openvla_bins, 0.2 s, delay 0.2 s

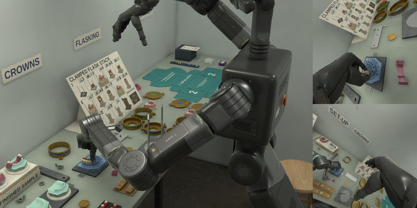R -94 -224 1477, 0 90 43, -90 -19 40, 96, tips 15 -12 123, 21 106 124, 4 106 125, -13 107 122, -28 104 102. L -250 203 1626, -7 90 43, 25 43 -87, 3, tips 15 -33 124, 16 -58 126, 6 -45 63, -10 -43 56, -22 -42 51. Base. Camera 944, 0 -90 -43

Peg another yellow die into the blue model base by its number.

128 128 128 128 128 128 255 128 128 128 128 128 128 128 128 128 128 128 128 128 128 128 128 131 129 130 129 126 1 128 128 128 128 128 128 128 128 128 128 128 128 128 128 128 128 128 128
